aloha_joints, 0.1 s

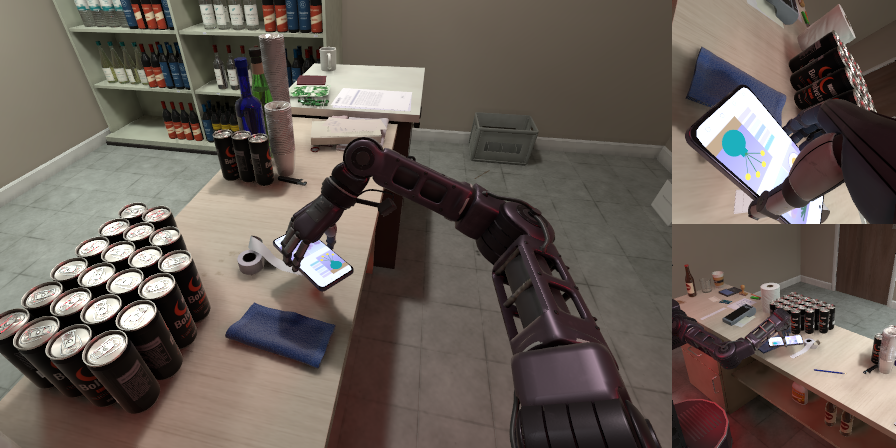R joints -34 84 54 89 111 -80 -59, 402 -462 89, 17 -11 -98, 62 79 2, 70, tips 13 -1 105, 18 81 106, 3 82 106, -10 77 103, -23 77 91. Torso joints 464. Camera 247 -12 536, 19 -76 -62, -97 -22 -2
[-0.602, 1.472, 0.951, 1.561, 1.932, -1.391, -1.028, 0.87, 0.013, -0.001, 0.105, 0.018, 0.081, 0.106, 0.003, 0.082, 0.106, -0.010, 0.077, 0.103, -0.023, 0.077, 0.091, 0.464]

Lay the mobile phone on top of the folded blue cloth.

[-0.615, 1.526, 0.883, 1.610, 2.038, -1.355, -1.127, 0.69, 0.013, 0.024, 0.105, 0.017, 0.066, 0.107, 0.003, 0.073, 0.106, -0.010, 0.076, 0.103, -0.023, 0.079, 0.090, 0.464]
